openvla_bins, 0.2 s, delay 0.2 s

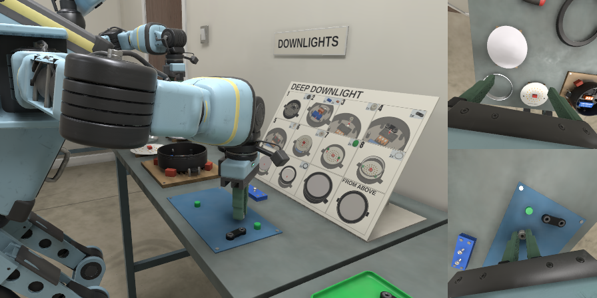R 34 131 679, -1 96 27, -36 25 -90, 15. L -183 -203 1232, -1 96 28, 40 26 -88, 110. Base. Camera 335, 1 -96 -28

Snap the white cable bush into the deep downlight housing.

123 101 139 128 117 125 0 128 128 128 128 128 128 255 128 128 128
